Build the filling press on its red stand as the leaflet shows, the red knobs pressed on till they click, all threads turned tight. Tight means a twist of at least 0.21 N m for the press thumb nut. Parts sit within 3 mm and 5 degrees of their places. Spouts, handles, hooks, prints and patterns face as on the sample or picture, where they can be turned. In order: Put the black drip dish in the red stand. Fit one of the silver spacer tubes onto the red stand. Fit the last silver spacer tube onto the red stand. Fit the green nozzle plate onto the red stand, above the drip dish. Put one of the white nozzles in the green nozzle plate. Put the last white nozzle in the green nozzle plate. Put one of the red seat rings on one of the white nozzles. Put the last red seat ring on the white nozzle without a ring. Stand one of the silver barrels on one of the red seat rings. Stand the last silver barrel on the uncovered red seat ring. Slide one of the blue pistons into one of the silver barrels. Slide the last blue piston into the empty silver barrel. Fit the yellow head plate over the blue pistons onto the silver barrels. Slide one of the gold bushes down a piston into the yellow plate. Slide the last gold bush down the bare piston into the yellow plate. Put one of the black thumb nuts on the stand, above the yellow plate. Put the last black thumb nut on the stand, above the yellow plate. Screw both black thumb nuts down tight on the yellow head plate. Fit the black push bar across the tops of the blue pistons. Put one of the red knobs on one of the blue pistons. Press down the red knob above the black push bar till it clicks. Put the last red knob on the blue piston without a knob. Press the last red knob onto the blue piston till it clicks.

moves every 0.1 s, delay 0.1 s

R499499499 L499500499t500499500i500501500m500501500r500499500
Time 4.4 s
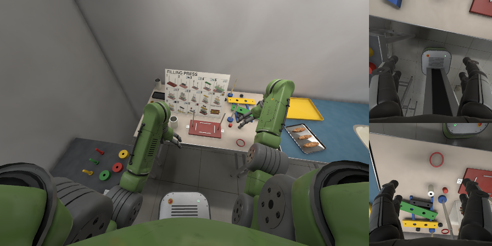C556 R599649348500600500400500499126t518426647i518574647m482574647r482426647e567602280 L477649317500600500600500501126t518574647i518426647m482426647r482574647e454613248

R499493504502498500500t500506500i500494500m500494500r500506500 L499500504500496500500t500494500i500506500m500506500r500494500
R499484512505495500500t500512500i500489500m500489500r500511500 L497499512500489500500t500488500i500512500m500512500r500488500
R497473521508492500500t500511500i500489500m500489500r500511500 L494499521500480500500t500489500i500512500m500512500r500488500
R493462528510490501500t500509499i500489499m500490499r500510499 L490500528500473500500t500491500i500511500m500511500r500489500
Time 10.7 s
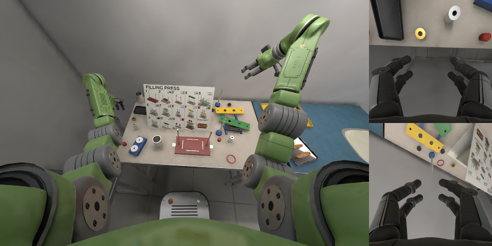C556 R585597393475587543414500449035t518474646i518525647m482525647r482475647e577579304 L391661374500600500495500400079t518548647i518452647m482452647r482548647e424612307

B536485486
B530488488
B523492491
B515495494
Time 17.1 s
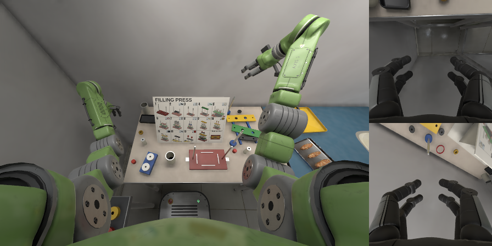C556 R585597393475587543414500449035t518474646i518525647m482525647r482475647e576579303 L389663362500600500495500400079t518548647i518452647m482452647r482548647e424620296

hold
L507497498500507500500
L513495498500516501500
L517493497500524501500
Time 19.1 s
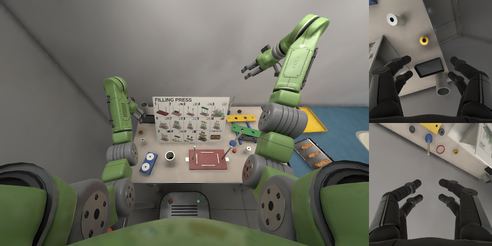C556 R585597393475587543414500449035t518474646i518525647m482525647r482475647e575579303 L428656365503600505416500554079t518548647i518452647m482452647r482548647e442620291

L524504513500534500500
L523506515500534500500
L523508518500534500500
L520512521500534501500
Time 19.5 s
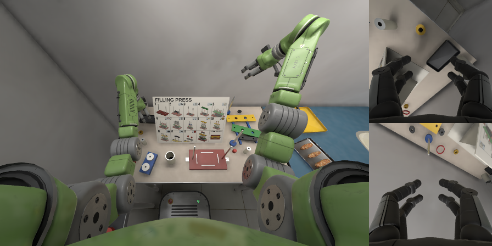C556 R585597393475587543414500449035t518474646i518525647m482525647r482475647e575579303 L439658372505600502454500589079t518548647i518452647m482452647r482548647e445616297

L515517521500532502500
L505525518501527503500
L496530513501520504500
L494529506501512503500
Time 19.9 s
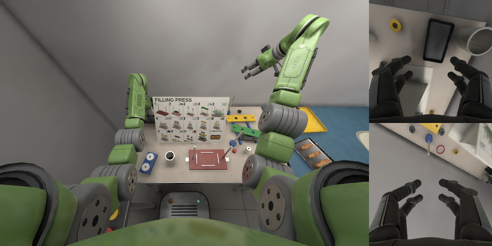C556 R585597393475587543414500449035t518474646i518525647m482525647r482475647e575579302 L443667380502600499497501600079t518548647i518452647m482452647r482548647e447614304

L495523501501506501500
L497513498
hold
hold
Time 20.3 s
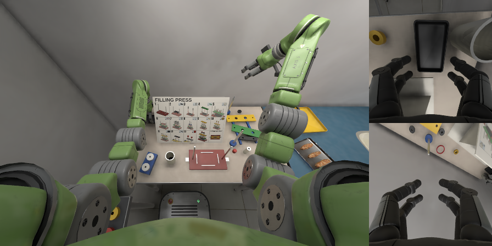C556 R585597393475587543414500449035t518474646i518525647m482525647r482475647e575579302 L442676381500600499506501600079t518548647i518452647m482452647r482548647e447615304

hold
hold
hold
L498499499
hold
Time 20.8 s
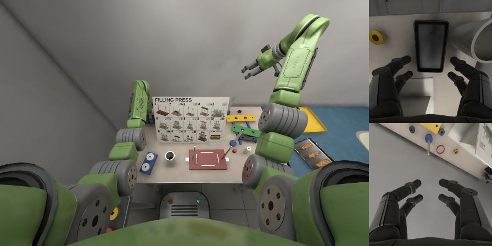C556 R585597393475587543414500449035t518474646i518525647m482525647r482475647e575579302 L442676382500600500506500600079t518548647i518452647m482452647r482548647e447615304

hold
L499500498
hold
hold
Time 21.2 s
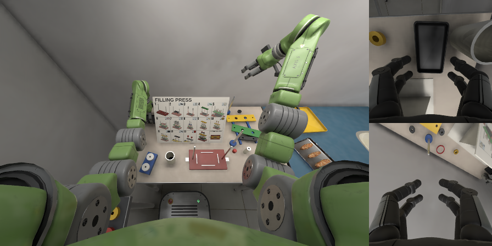C556 R585597393475587543414500449035t518474646i518525647m482525647r482475647e575579302 L442676381500600500506500600079t518548647i518452647m482452647r482548647e447615304

L499506499
L498513499
L498515498
L499513498
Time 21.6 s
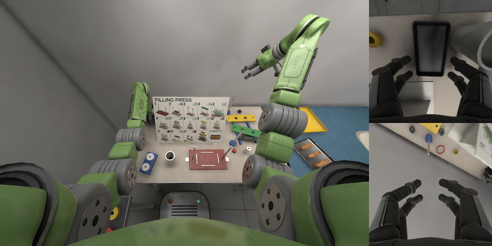C556 R585597393475587543414500449035t518474646i518525647m482525647r482475647e575579302 L441680381500600500506500600079t518548647i518452647m482452647r482548647e447616304

L499508498
hold
L500499499501500501500
L500498499t500497500i500503500m500503500r500497500
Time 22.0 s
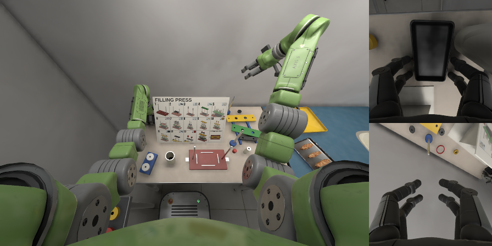C556 R585597393475587543414500449035t518474646i518525647m482525647r482475647e575579302 L441683381500600500505500600079t518548647i518452647m482452647r482548647e447617304

Lt500492500i500508500m500508500r500492500
Lt500499500i500502500m500502500r500498500
Lt500494499i500510499m500510499r500490499
Lt500499499i500502500m500502500r500498500
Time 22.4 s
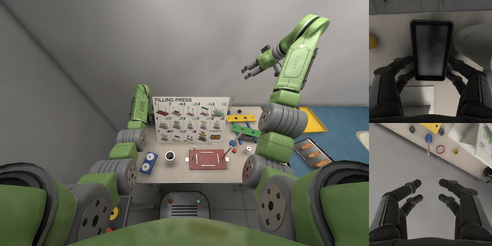C556 R585597393475587543414500449035t518474646i518525647m482525647r482475647e575579302 L441683381499600500506500600068t518542647i518459646m482459646r482542646e447617304

Lt500496500i500505500m500505500r500499500
Lt500494499i500510499m500510499r500490499
Lt500484498i500523496m500523496r500476496
Lt500475495i500535491m500535491r500463491
Li500535491m500535491r500464491
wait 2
L499486499
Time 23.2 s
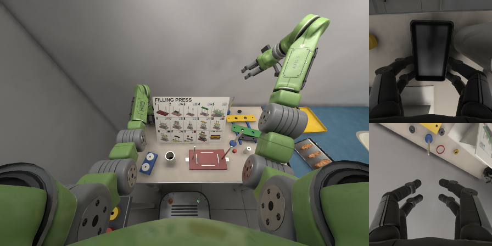C556 R585597393475587543414500449035t518474646i518525647m482525647r482475647e575579302 L441683381499600500506500600064t518540646i518461646m482460646r482540646e447617304

L499471499
L500463498
L500461497
L497461495
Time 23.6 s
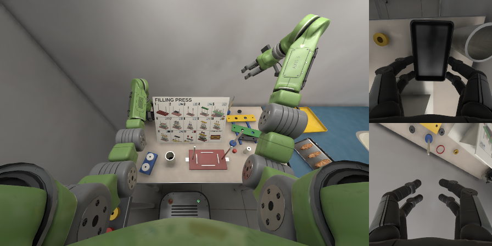C556 R585597393475587543414500449035t518474646i518525647m482525647r482475647e575579302 L441669381499600501506499600064t518540646i518461646m482460646r482540646e447614304

L492463490
L484469473499498499500
L476474457499497499500
L475479452499497500500
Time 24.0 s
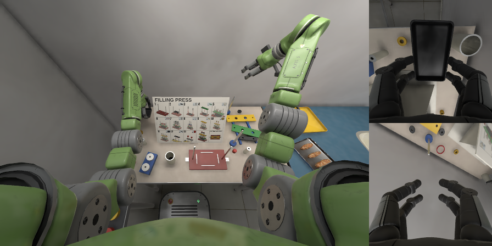C556 R585597393475587543414500449035t518474646i518525647m482525647r482475647e575579302 L435655371500600501503499600064t518540646i518461646m482460646r482540646e444613296

L479483455499497500500
L484488465
L489493476498498500500
L494497488
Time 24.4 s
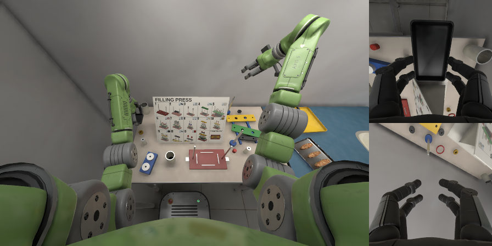C556 R585597393475587543414500449035t518474646i518525647m482525647r482475647e575579303 L428649357500600501500499600064t518540646i518461646m482460646r482540646e443613285

hold
hold
L499499498
hold
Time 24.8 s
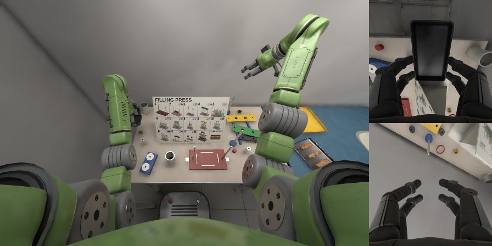C556 R585597393475587543414500449035t518474646i518525647m482525647r482475647e575579302 L428649355500600500499500600064t518540646i518461646m482460646r482540646e443612284

hold
B495494500
B486484500
B476473500
